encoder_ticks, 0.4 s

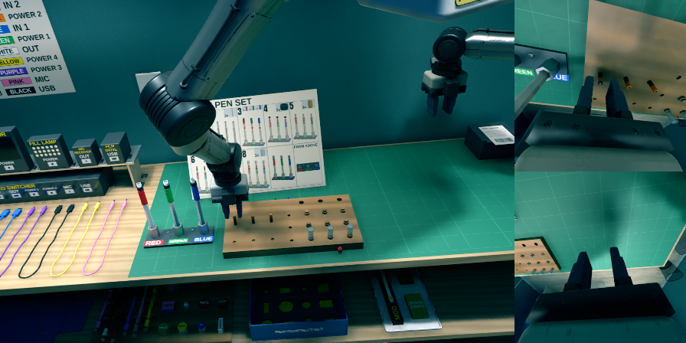R joints -25 32 -19 125 18 -89 54, 210 -260 249, 0 0 -100, -39 -92 0, 32. L joints 23 41 -76 71 46 -47 14, 345 324 73, 0 0 -100, -47 -88 0, 24. Torso joints 705. Base. Camera -465 608 770, 75 -34 -56, -47 -88 -9
1759,2407,1836,3469,2254,1034,2668,32,2309,2510,1185,2856,2575,1517,2207,24,705,0,0,2048

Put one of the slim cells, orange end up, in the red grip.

1759,2407,1836,3469,2254,1034,2668,32,2304,2478,1184,2790,2587,1548,2177,24,705,0,0,2048
